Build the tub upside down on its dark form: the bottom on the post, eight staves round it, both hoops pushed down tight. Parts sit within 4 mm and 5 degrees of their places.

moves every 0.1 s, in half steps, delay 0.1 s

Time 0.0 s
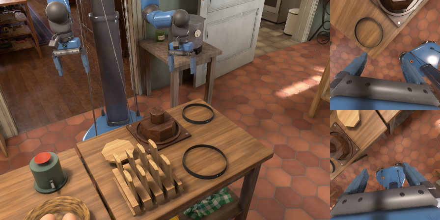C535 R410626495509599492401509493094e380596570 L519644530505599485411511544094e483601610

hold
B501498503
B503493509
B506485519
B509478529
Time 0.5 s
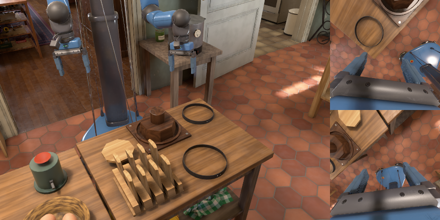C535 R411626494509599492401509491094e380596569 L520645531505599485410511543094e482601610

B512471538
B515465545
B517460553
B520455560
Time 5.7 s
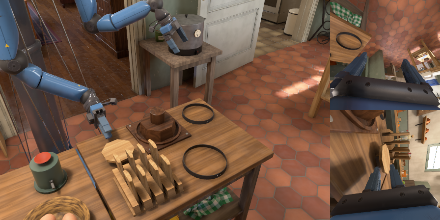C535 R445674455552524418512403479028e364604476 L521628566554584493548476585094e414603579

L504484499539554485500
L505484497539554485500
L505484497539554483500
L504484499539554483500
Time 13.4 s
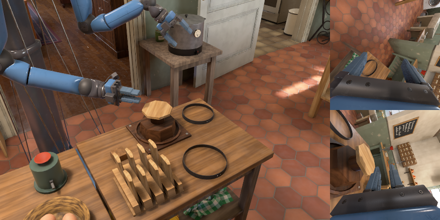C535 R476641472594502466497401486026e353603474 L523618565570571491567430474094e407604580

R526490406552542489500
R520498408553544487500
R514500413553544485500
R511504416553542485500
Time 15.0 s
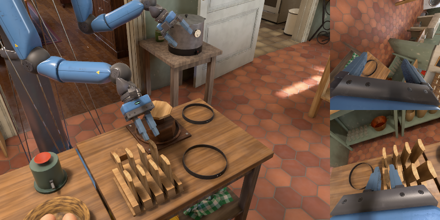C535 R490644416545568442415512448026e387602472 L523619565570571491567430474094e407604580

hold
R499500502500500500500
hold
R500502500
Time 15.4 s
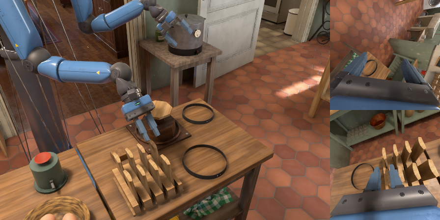C535 R491644415545569443415515450026e388602472 L523619565570571491567430474094e407604580

R500514500
R501526502
R503536505
R503538505
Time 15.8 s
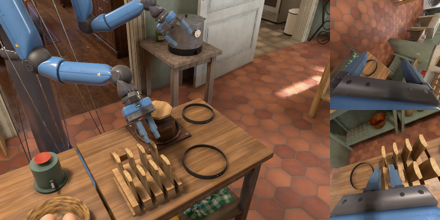C535 R491647416545569443415515450026e388602472 L523619565570571491567430474094e407604580

R501528502
R502512501
hold
hold
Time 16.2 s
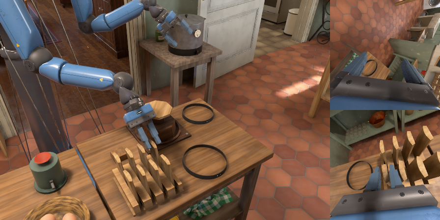C535 R491653416545569443415515450026e389602472 L523619565570571491567430474094e407604580

R499500502500500500474
hold
R500500500
hold
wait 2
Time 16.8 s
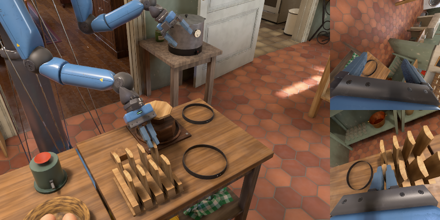C535 R492653416545569443415515450012e389601472 L523619565570571491567430474094e407604580

R498496499
R496482499
R495466497
R493446496
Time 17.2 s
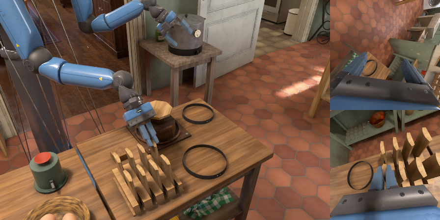C535 R491651416545569443415515450012e388602472 L523619565570571491567430474094e407604580

R495434497
R518448511500494500500
R544474530500486500500
R562490557498480501500
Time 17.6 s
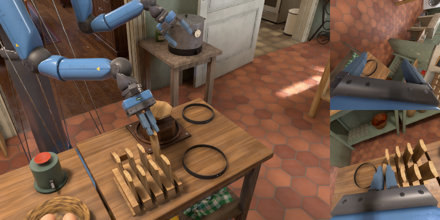C535 R493640417547569445416515447012e388602472 L523618565570571491567430474094e407604580

R568496582498474501500
R564498595500472500500
R559498598502474499500
R557498599501476498500
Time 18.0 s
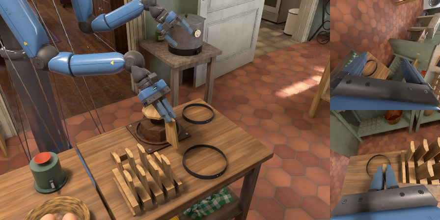C535 R508639435556569454427514433012e395600473 L523619565570571491567430474094e407604580

R556498601500476500500
R552498602500476500500
R545500605502476501500
R532500607502476501500
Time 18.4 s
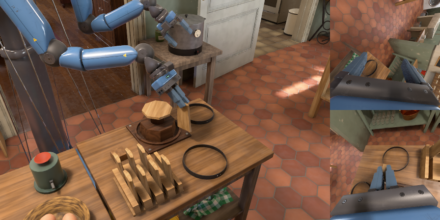C535 R520639457563569464441514421012e402598477 L523619565570571491567430474094e407604580

R517498610500476500500
R494498610500476500500
R472498606501476498500
R450500597501476498500
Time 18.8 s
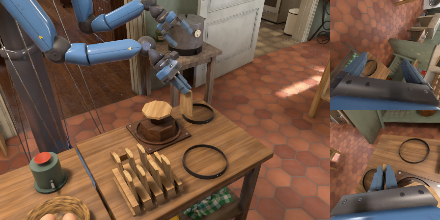C535 R522639481569569476456514411012e403597483 L523619565570571491567430474094e407604580

R433502582500476500500
R420510547500476500500
R414522513502478501500
R433532487502484501500
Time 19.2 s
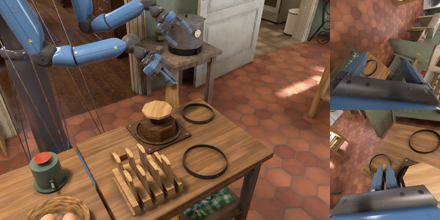C535 R507641496572569489472514405012e390601483 L523619565570571491567430474094e407604580

R459534473500492500500
R483524477
R496512491
hold
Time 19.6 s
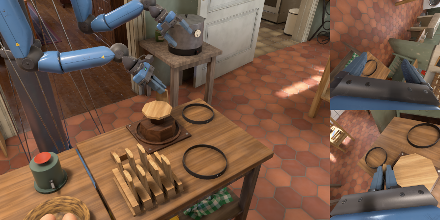C535 R499646492572569494478514404012e378604480 L523618565570571491567430474094e407604580

R500500500
hold
hold
hold
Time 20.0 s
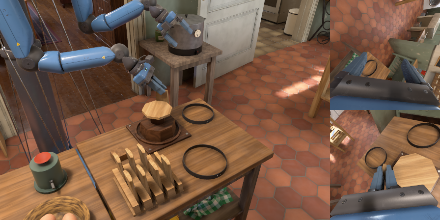C535 R499647492572569493478514404012e378604480 L523619565570571491567430474094e407604580

hold
R499502498
R498508493
R497514489
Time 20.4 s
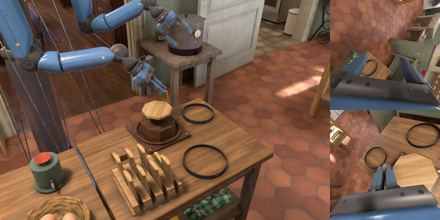C535 R499647491572569493478514404012e378604480 L523619565570571491567430474094e407604580

R495516488500498500500
R496516493
R497516495
R499512498
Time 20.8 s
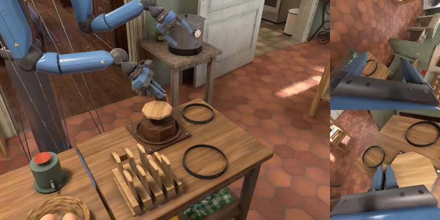C535 R498651489572569494479514403012e377604479 L523619565570571491567430474094e407604580

R501508498500500500510
R500504500
hold
hold
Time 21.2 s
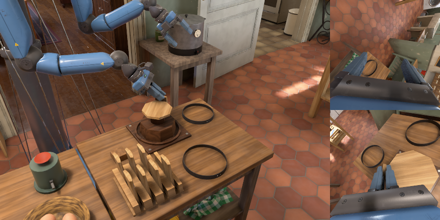C535 R498653489572569494479514403012e377604479 L523619565570571491567430474094e407604580

hold
hold
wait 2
R499484498
R500468492500502500504
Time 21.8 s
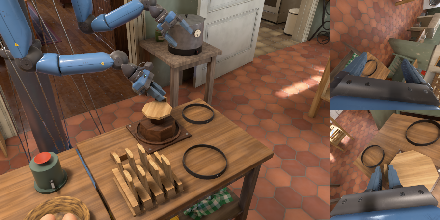C535 R498652489572569494479514403022e377604479 L523619565570571491567430474094e407604580

R504458476500506500500
R512454455499510502500
R523468427501518502500
R531488405502528501500
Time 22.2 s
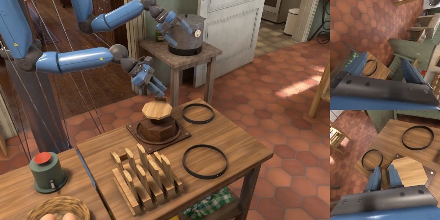C535 R499644484572569491474514404026e378604479 L523618565570571491567430474094e407604580

R530498390500532500500
R527500387498530499500
R521502386500530500500
R514500384500532500500
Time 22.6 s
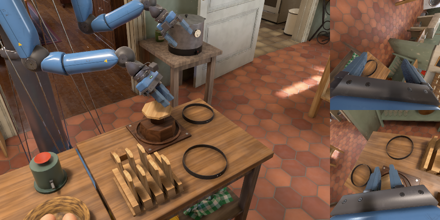C535 R505643461568570477455515412026e385603477 L523619565570571491567430474094e407604580

R507500384498532499500
R503502385498530499500
R498502386500530500500
R495502385500530500500
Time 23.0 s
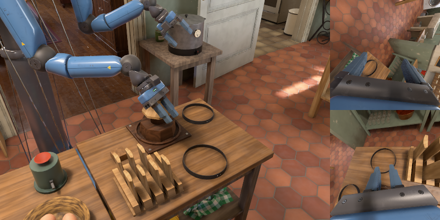C535 R507643436561569461436515425026e393601473 L523619565570571491567430474094e407604580

R488502385498528499500
R481502390498528499500
R479502399499526498500
R479502412499522498500
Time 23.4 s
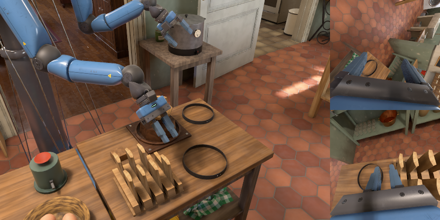C535 R505644411551569449421515440026e399598467 L523619565570571491567430474094e407604580

R486502443500514500500
R494498474500506500500
R498500493
hold
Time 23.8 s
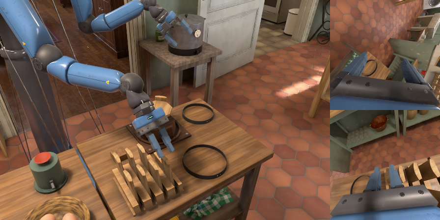C535 R502644397546569444415515450026e402596463 L523619565570571491567430474094e407604580

hold
R499512502500502500500
R499526504
R501536504
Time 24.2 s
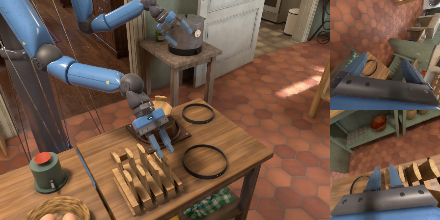C535 R501645397545569443415515450026e402596463 L523619565570571491567430474094e407604580

R503538505
R503526505
R501510502499500502500
hold
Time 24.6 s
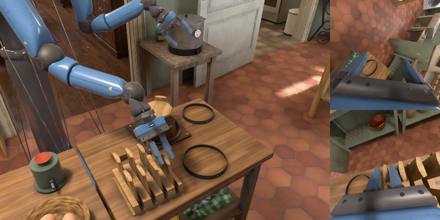C535 R502653398545569443414515450026e404595462 L523619565570571491567430474094e407604580

hold
R498500499500500500474
hold
R500500500
hold
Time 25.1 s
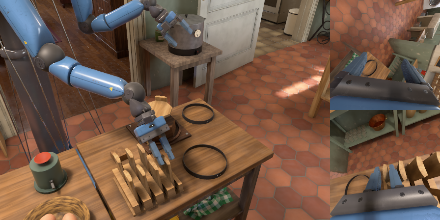C535 R502653398545569443414514451026e404595462 L523619565570571491567430474094e407604580

hold
hold
R500496500
R498482499
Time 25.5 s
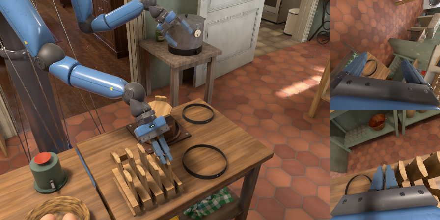C535 R502653398545569443414514451012e404595462 L523619565570571491567430474094e407604580

R494466498
R491446496
R495434497
R516448510
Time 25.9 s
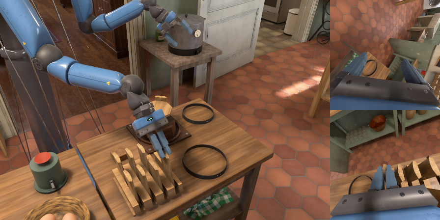C535 R501644397545569443414515450012e402596463 L523619565570571491567430474094e407604580

R540472531
R549490560498500501500
R544498586
R534498602500498500500
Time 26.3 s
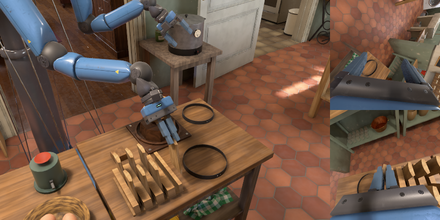C535 R509639407544569442414513450012e406595464 L523619565570571491567430474094e407604580

R526498608
R521500609
R521500609500498500500
R521500609
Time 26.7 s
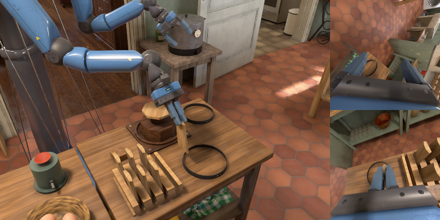C535 R515639430545569443415513450012e409594472 L523619565570571491567430474094e407604580

R524500607
R526500608
R523500609500498500500
R517500610
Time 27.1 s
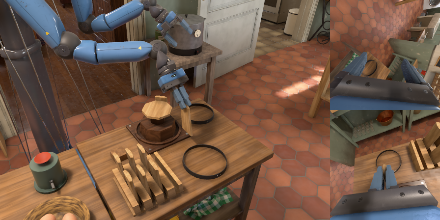C535 R520639454545569443415513449012e414592480 L523619565570571491567430474094e407604580

R507500607
R487504600
R465512586502498501500
R448526557
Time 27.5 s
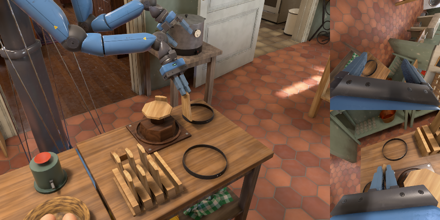C535 R520640477545569443415513448012e417589490 L523619565570571491567430474094e407604580

R441532528
R457528505
R478520496
hold
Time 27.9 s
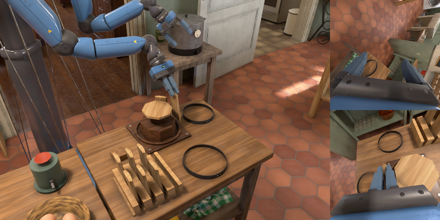C535 R510646483546569444416514448012e408594491 L523618565570571491567430474094e407604580

hold
hold
hold
R495502497
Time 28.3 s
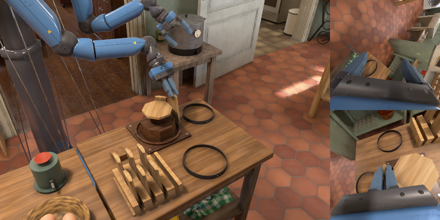C535 R510647482546569444416513448012e408594491 L523619565570571491567430474094e407604580

R491508494
R487512493
R487514493
R491516496
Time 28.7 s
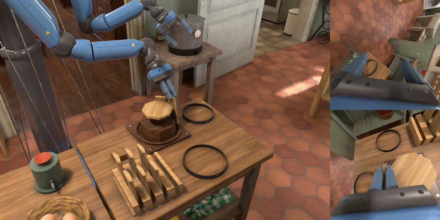C535 R508649481546569444416513448012e406595490 L523619565570571491567430474094e407604580

R494518498
R496514499500498500500
R498508499
hold
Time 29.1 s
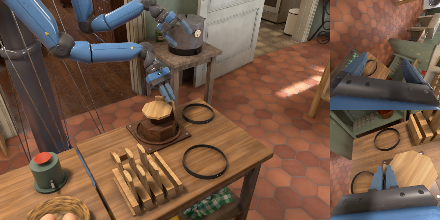C535 R507652481546569444416513447012e405595490 L523619565570571491567430474094e407604580

R500500500500500500510
R500500500
hold
hold
hold
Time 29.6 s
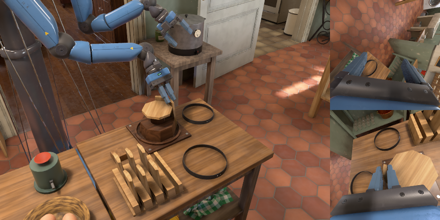C535 R507653481546569444416513447022e405595490 L523619565570571491567430474094e407604580

hold
R496484499
R495468495500500500504
R491460479501502502500
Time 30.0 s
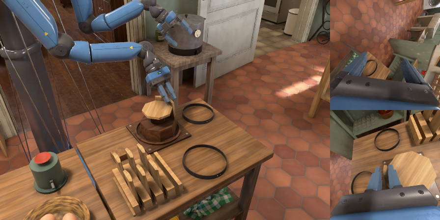C535 R506650480546569444416513447026e404596490 L523619565570571491567430474094e407604580

R490458458504504507500
R485476430509506515500
R483496405513506520500
R480506394517506521500
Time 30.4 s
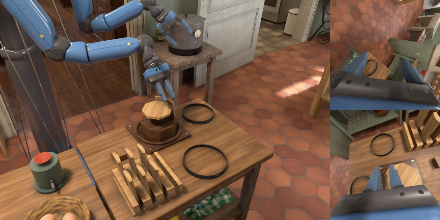C535 R503644469539575447414509450026e402597486 L523619565570571490567430474094e407604580

R476508395517504521500
R471508397518502519500
R468506399521502516500
R464502400522500510500
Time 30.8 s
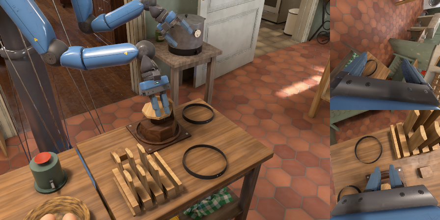C535 R498646446525587458412503453026e403597477 L523619565570571491567430474094e407604580

R462502401523498508500
R455502404523496506500
R456498406522494502500
R456498414519494497500
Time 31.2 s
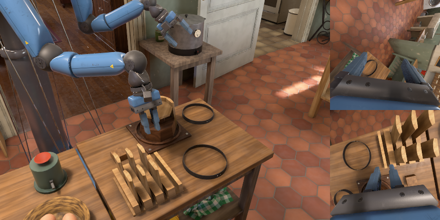C535 R489646424522594475412507452026e401597467 L523619565570571490567430474094e407604580

R461496428516494496500
R472496456509496496500
R487496480504498499500
R495500495
